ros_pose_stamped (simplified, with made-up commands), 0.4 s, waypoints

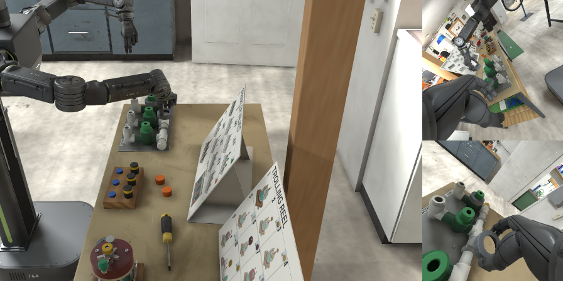R 618 -99 108, 0 0 -100, 24 97 0, 52, tips 13 9 105, 20 74 105, 5 73 105, -9 35 47, -18 35 42. L 443 281 203, 1 0 -100, -26 97 0, 31, tips 13 -17 105, 20 -61 105, 6 -61 105, -9 -34 55, -18 -32 50. Base. Camera 745 -1588 995, 3 82 -56, 100 -3 1
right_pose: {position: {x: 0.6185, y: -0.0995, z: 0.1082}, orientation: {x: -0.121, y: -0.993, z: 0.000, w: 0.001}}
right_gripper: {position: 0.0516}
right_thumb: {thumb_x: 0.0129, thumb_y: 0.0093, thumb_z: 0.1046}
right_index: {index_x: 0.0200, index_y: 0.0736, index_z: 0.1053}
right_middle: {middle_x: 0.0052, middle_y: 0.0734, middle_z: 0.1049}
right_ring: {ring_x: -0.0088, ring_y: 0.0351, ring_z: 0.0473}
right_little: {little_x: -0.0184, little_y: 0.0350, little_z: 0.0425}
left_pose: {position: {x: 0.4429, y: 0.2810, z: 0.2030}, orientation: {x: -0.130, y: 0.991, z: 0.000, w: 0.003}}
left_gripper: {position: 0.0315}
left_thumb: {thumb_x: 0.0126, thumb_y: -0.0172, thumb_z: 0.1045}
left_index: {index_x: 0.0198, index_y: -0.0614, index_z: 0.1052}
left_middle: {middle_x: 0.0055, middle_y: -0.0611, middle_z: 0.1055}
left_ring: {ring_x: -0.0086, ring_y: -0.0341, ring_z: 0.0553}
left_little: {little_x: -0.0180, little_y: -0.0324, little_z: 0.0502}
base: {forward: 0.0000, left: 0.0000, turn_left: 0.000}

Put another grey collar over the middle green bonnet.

right_pose: {position: {x: 0.5584, y: -0.0467, z: 0.1104}, orientation: {x: 0.017, y: -1.000, z: 0.001, w: 0.001}}
right_gripper: {position: 0.0370}
right_thumb: {thumb_x: 0.0143, thumb_y: 0.0288, thumb_z: 0.1021}
right_index: {index_x: 0.0191, index_y: 0.0637, index_z: 0.1052}
right_middle: {middle_x: 0.0052, middle_y: 0.0636, middle_z: 0.1037}
right_ring: {ring_x: -0.0090, ring_y: 0.0353, ring_z: 0.0472}
right_little: {little_x: -0.0181, little_y: 0.0351, little_z: 0.0423}
left_pose: {position: {x: 0.4428, y: 0.2812, z: 0.2029}, orientation: {x: -0.130, y: 0.991, z: 0.000, w: 0.003}}
left_thumb: {thumb_x: 0.0126, thumb_y: -0.0170, thumb_z: 0.1049}
left_index: {index_x: 0.0198, index_y: -0.0608, index_z: 0.1052}
left_middle: {middle_x: 0.0055, middle_y: -0.0612, middle_z: 0.1052}
left_ring: {ring_x: -0.0086, ring_y: -0.0342, ring_z: 0.0546}
left_little: {little_x: -0.0178, little_y: -0.0324, little_z: 0.0503}
base: {forward: 0.0000, left: 0.0001, turn_left: 0.000}
